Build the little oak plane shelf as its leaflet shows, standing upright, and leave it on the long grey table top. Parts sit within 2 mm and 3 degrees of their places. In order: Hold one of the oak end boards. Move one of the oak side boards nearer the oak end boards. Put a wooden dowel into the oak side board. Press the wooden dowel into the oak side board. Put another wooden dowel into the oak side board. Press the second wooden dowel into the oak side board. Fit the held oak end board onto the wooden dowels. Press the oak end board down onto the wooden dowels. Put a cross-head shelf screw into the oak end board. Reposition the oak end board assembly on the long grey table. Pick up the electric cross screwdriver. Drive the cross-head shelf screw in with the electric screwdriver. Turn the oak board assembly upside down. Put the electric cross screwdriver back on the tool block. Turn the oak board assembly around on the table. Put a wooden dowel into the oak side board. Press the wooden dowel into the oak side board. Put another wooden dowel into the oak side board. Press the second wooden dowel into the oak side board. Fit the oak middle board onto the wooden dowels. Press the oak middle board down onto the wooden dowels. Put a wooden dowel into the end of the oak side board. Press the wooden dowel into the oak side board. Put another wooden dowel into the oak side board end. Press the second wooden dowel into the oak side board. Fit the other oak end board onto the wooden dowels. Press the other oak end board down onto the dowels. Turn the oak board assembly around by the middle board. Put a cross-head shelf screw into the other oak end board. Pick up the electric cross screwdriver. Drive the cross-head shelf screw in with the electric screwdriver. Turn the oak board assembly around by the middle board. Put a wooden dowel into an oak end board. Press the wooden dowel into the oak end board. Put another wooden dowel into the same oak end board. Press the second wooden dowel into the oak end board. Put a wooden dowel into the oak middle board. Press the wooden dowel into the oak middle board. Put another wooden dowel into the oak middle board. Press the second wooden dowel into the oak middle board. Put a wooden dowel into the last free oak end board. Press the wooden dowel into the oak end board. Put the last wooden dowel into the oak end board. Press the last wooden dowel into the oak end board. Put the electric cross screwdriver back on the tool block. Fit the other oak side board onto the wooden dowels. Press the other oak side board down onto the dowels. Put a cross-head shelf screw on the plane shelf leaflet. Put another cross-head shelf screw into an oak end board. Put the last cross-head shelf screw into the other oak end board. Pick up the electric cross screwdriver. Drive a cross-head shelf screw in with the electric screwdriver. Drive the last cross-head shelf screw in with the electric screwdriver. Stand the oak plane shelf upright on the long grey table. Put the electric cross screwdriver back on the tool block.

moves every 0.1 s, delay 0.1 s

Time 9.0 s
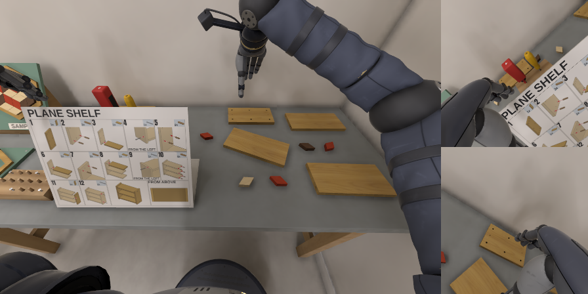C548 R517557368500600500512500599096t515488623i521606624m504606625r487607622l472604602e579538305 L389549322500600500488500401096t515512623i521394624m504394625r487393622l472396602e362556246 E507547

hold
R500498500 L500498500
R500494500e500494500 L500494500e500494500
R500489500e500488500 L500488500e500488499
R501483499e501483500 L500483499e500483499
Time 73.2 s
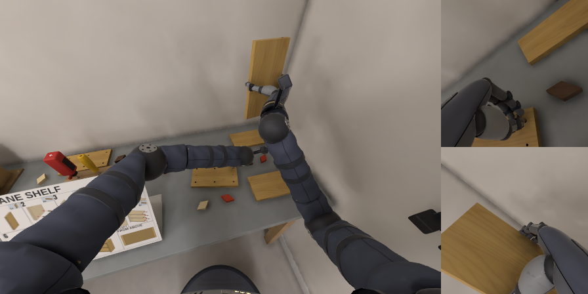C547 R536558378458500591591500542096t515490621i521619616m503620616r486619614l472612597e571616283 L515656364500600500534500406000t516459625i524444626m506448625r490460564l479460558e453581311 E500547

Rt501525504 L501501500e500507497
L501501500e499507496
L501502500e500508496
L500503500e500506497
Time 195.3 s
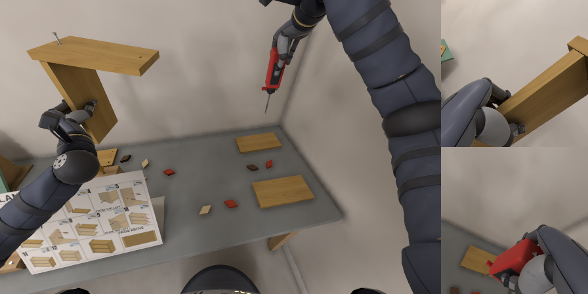C547 R542546373499600501496499600034t517526624i517576625m504575625r487565621l472571609e591546312 L404560350511500599598517490009t515467624i522443625m505443625r489444619l473445608e373596248 E500547

L499501504 B489500490
R499501504 L500500502
hold
hold
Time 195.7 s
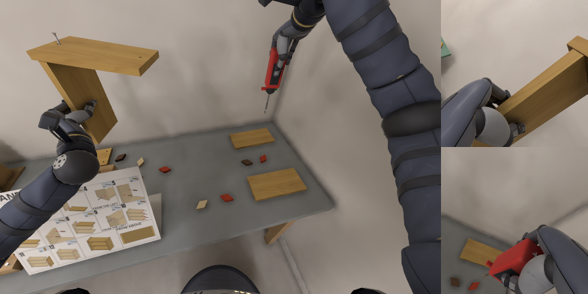C547 R541547373499600500496500600034t516526624i517576625m504576625r487566621l472571609e593546307 L404560349511500599598517489009t515467624i521443625m505443625r488444619l473445608e374595245 E500547

hold
Rt503551470
R502497497
hold
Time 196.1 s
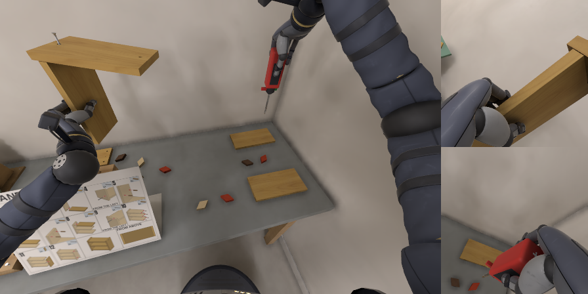C547 R541547373500600500496500600035t515526624i517576625m504576625r487566621l472571609e593546308 L404560349511500599598517489009t515467624i521443625m505443625r488444619l473445608e374595245 E500547

Rr501500500
hold
L503498499
L518498502
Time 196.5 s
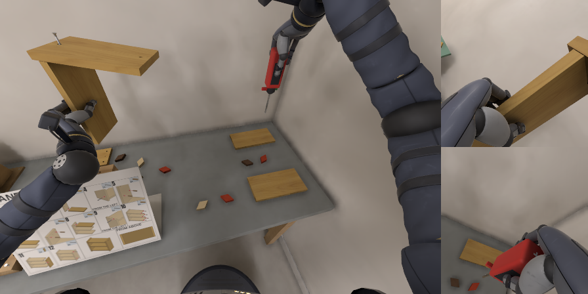C547 R541547373500600500496500600035t514526623i517576625m504576625r486567621l472571609e593546307 L404560349511500599598517489009t515467624i521443625m505443625r488444619l473445608e374595245 E500547

L535499507500500498500
L546504510500501497500
L550512511500501497500
L547523507
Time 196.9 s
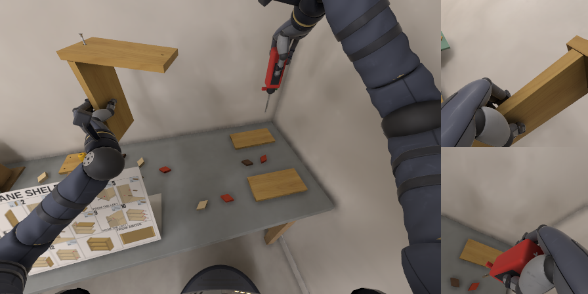C547 R541547373500600500496500600035t514526623i517576625m504576625r486567621l472571609e593546307 L419562353511500599598515489009t515467624i521443625m505443625r488444619l473446608e384604256 E500547

L541532503501501497500
L537538500
L535540500500501497500e527520497
L535541502500501497500e526517497
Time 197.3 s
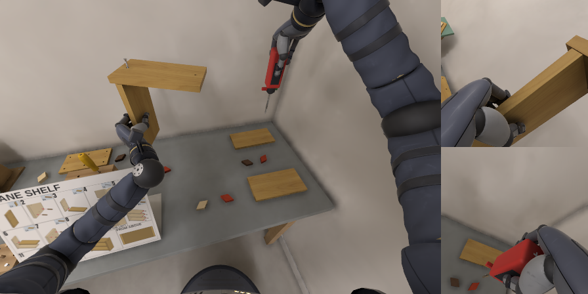C547 R541547373500600500496500600035t514526623i517576625m504576625r486567621l472571609e593546307 L438578355512500599599513489009t515467624i521443625m505443625r488444619l473446608e399616262 E500547

R498499499 L535541502500500497500e527516497
R484499495500497500500 L536540502500500497500
R467498491500495499500 L535540501500501497500
R455497489500493499500 L534540501500501497500
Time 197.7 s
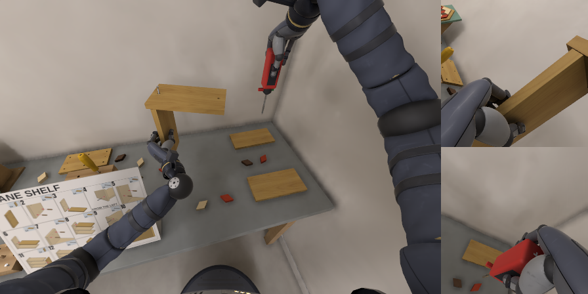C547 R536547372500600500493500600035t514526623i517576625m504576625r486567621l472571609e591546308 L453597356512500599599510488009t515467624i521443625m505443625r488444619l473446608e411623260 E500547

R449497488500492499500 L533540501500501497500
R447498487500492499500 L535541502500501497500e529508502
R449498487500493499500 L536541502500501497500e529506503
R449498487500492500500m501479493r501498500e469492506 L535539502499501497500e531505503
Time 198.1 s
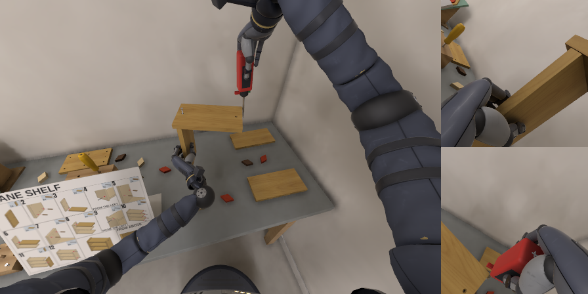C547 R515547367502600499482501598035t513526623i517576625m504576625r486567621l472571609e579545312 L469616358513499599599507487009t516466624i521442625m505443625r489444619l473446607e425628260 E500547

R447499487500492500500r502495499e473484503 L533537501499501497500t510449464i499529486m500516492r500505498e531504503
R446499487501492501500e476476500 L525530500t506452465i499534483m500517491r500505498l499497502
R450500487501492501500t508551471r502498500e475483500 L514523500t500456467i499539480m500516491r500499502
R464508490500494500500i503462485r501501500e480497501 L506519500t492460470i499540478m500510493
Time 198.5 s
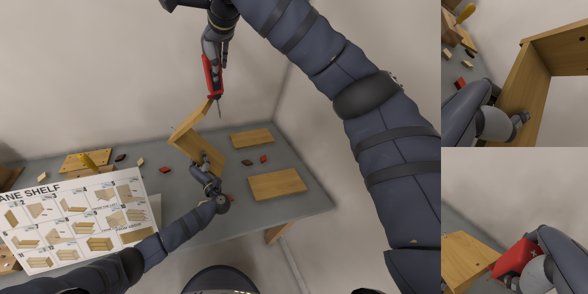C547 R492547362503600500470501596035t512526623i517576625m504577625r486567621l472571609e566537314 L481631358513499599599504487000t534455619i518436626m505451621r489450617l474447608e437630261 E500547

R478515494500497500500 L502515499t487463473i500536481m499504497r500499502l499500500
R491511497 L501509499t485463473i499536480r500501500l500501500
Rt512551471i497465487m498476492r500495499 Lt484463473i499535482m499503499r500502499
Rt515551471i496467487m498476491r501493498 Lt483463473i499535481m500498502r500502499
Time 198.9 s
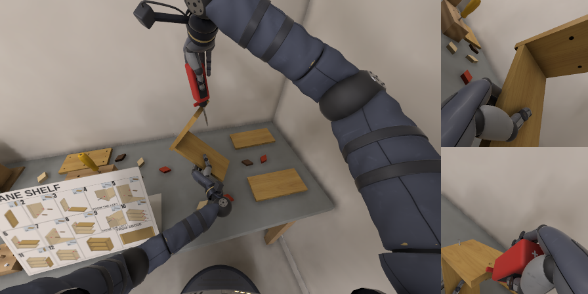C547 R483552360504600500466501594034t506527623i524573625m507578625r487568621l472571609e560537314 L482637358513499599599503487000t536453619i519438626m504455618r489449619l473446608e440630260 E500547

Rt517551471i497466487r501496499
Ri501464486r501505501 L499498498501500502500
L500498499
R500498499t507552469i504462485m501480493r500510503 Lt483463472i499536481
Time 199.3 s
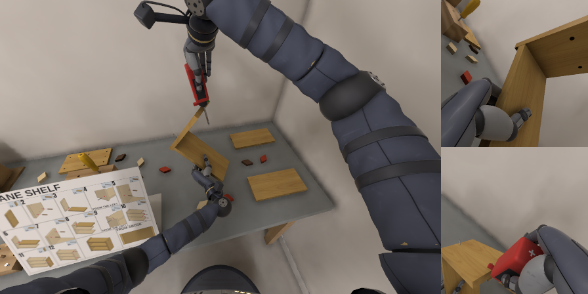C547 R483552360503600500466501594035t516526624i515575625m504575624r487562620l472571609e560538315 L482637358513500599599504487000t536453619i519437626m504453620r489450618l473447608e440630261 E500547

hold
L500498499501500502500
R499498498i498465487r501494498
Rr501491497
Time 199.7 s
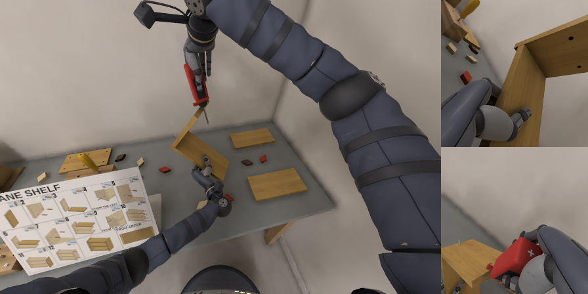C547 R483552360503600500467501594035t514525624i524574625m506577625r487571622l472571609e559538315 L482637358513499599599504487000t536453619i519437626m504453620r489450618l473447608e440630261 E500547

Lm501504497
R502498499t513552470i491469489m497477492r500503501
R506497498
R509496498t517551469i491469488m497475491
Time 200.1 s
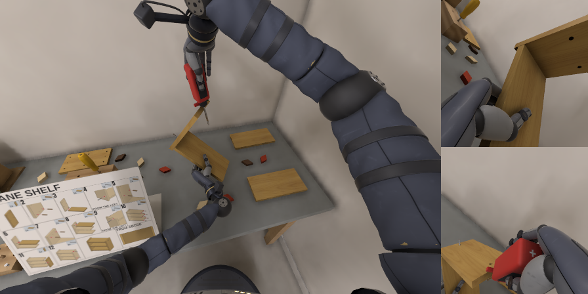C547 R483552360503600500466501594034t509526623i527573626m506578625r488565621l472571609e560538314 L482637358513499599599504487000t536454619i519437626m505454620r489450618l473447608e440630261 E500547

R510495499i494466487m499477492r500499500
R509495499
R508496498t509552469i497463486m501480493r500501500 L500498499
R509496498t505551470i500461485r500504500
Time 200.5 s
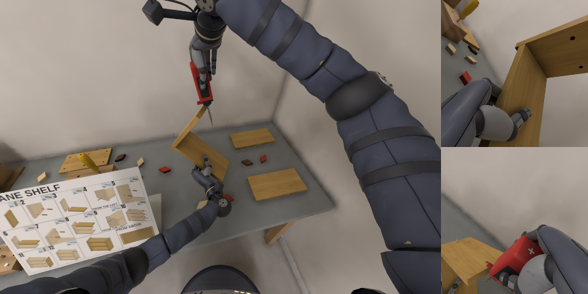C547 R487551360503600500466501594034t520526624i520577626m502575625r487564621l472571609e563538314 L482637358513499599599505487000t536454619i519437626m505453620r489450618l473447608e440630261 E500547

R510496499
R515495500t503551470r501500500
R524493501500501500500r501499500 Lm499505497
R536491504500503501500t501550470r501502501
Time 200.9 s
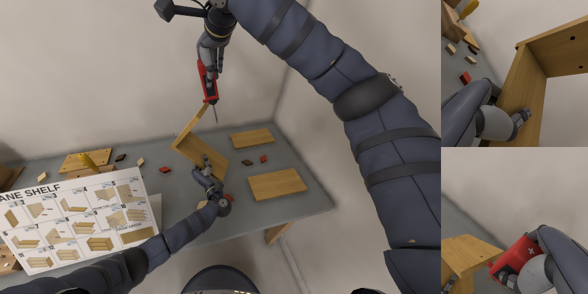C547 R493549361503600500467501594034t521527624i517577625m502574625r487564620l472571609e567538314 L482637358513499599599505487000t536454619i519437626m505453620r489450618l473447608e440630261 E500547

R547489506500504501500 Li499536480m500506496
R553487506500504501500 Lm502507495
R554487506500504501500t500550471i503461485
R553487506500504501500e534498487
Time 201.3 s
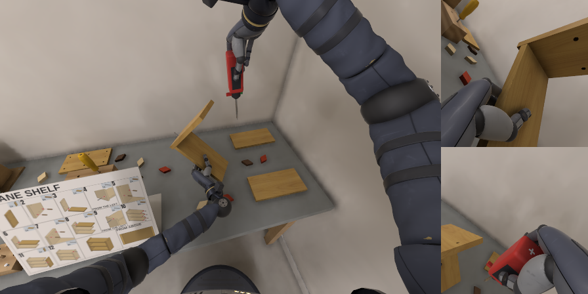C547 R514545364501600500472500596033t522526624i515576625m502574625r487566621l472571609e580539311 L482637358513499599599505487000t535454619i519437626m504454619r489451618l473447608e440630261 E500547

R552487507500504501500t498550471m502482493r501498499e532497486
R549487506500504500500i501462486r500501500
R543489505500504500500
R529492503m501479492r500499500
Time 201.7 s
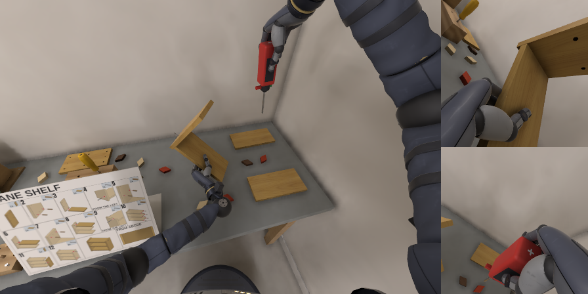C547 R536540367500600500478500598035t515526624i518576625m503576625r488566621l472571609e593539306 L482637358513499599599505487000t535454619i519437626m504454619r489450618l473447608e440630261 E500547

R512495500
hold
Ri502461485r500501500
hold
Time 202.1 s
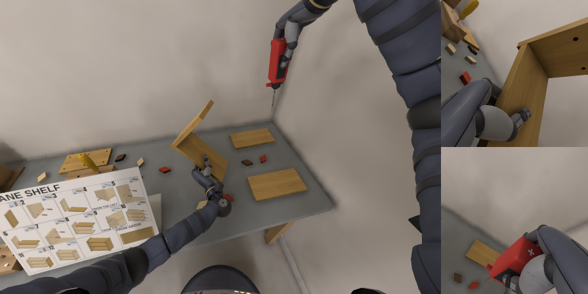C547 R541539368500600500479500598035t514526624i518576625m503576625r487566621l472571609e597539304 L482637358513499599599505487000t535454619i519437626m504454619r489450618l473447608e440630261 E500547

Ri500462486
Rt509550471i496466487m500477492r500498500
L499497500500499503500
Rt514551471r500499500 L498496501500499506500
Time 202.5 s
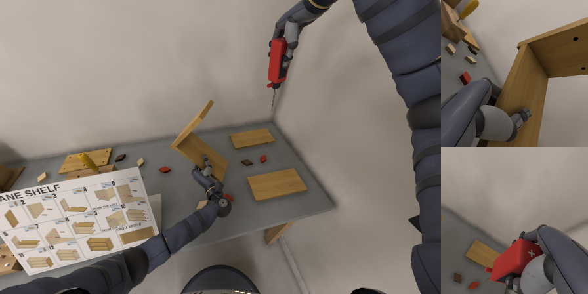C547 R541539368500600500479500598035t508526623i522574626m505578625r487565621l472571609e597539304 L482637358513500599599506487000t535454619i519437626m504454619r489450618l473447608e440630261 E500547

Ri499465486r500504501 L498495502500499509500
L498495502499498511500
L498494502499498511500
Rt511551471i498465487r500497499 L498494502499498510500
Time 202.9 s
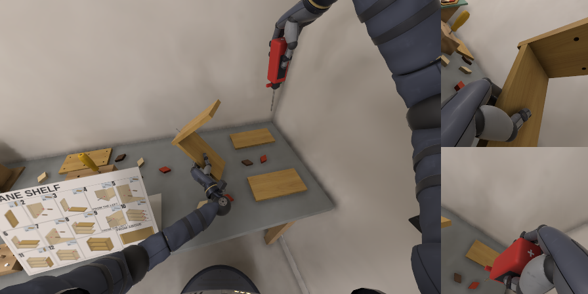C547 R541539368500600500479500598035t512526624i523574626m505577625r487568622l472571609e597539304 L481636360511503599598519489000t535454619i519437626m504454619r489450618l473447608e440630262 E500547

Rt512551470r500495498 L497495503499498510500
L497495503499498510500
Rt514552469i486471489r500501500 L497495503499499510500
L497495502499499510500t484462470i499538479e495497507
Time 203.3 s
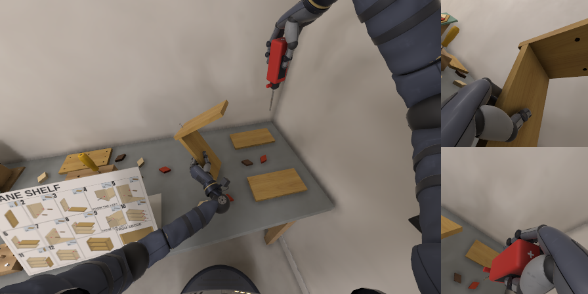C547 R541539368500600500479500598034t510525623i534570625m508577625r487564620l472571609e597539304 L480635361507507599594533491000t535454619i519437626m504454619r489450618l473447608e439629264 E500547

Rt516553469i489468487 L498495502499498510500
Rt514552469i496464486m500479493r500498500 L498495502499498510500
Rt509551469i501462485r500499500 L498495502499499510500t484461471i499539477
Rt501551470m502483494r500504501 L497495503500499509500
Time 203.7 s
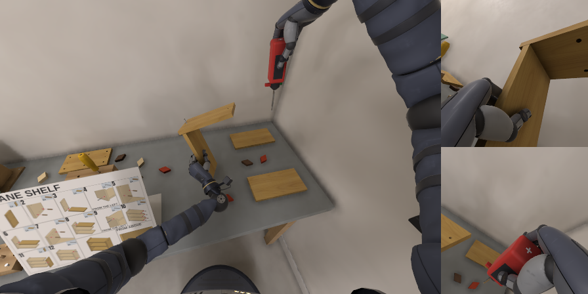C547 R541539368500600500479500598034t524526624i522576626m503573624r487564620l472571609e597539304 L478634363504511599588548492000t535454619i519438626m504454619r489450618l473447608e438628266 E500547

L498501502500499507500
L499507500500499505500
Rt497550471r501495499 L499505499
hold
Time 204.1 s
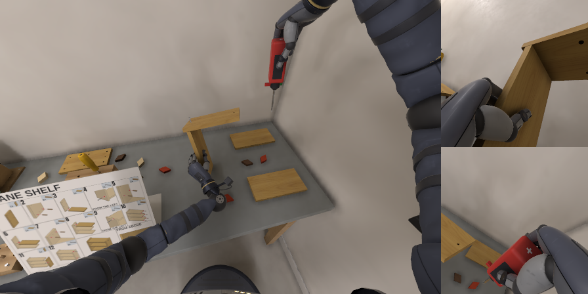C547 R541539368500600500479500598032t525526624i515576625m502572624r487568621l472571609e597539304 L478635364501512599582557492000t535455619i519438626m504454619r489450618l473447608e437627267 E500547

Rt496551471i505462486r500496499
Rt495551470i505461485r500503501
Rt495551470i503461485r500505501 L500499499500500499500t489466478i500532484m501506496
Ri499462486r500504501 L500501499501500493500t495488496i501511497m501502499
